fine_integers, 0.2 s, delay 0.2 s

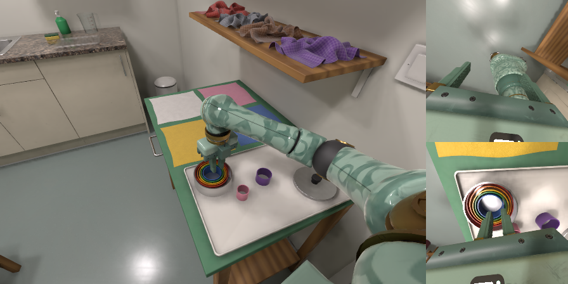R 483 -284 894, -1 0 -100, -1 -100 0, 18. L 321 218 913, 1 -1 -100, 0 -100 1, 110. Base. Head -33 42. Camera 138 -45 1377, 62 -40 -67, -54 -84 0
48261,-28417,89400,-31383,150,104,1841,32095,21823,91340,31314,-20,85,11000,0,0,0,-5752,7338

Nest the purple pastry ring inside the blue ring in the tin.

43547,-35561,89259,-31387,168,75,1241,32053,21767,91371,31322,-17,95,11000,-10,-15,3,-5755,7338
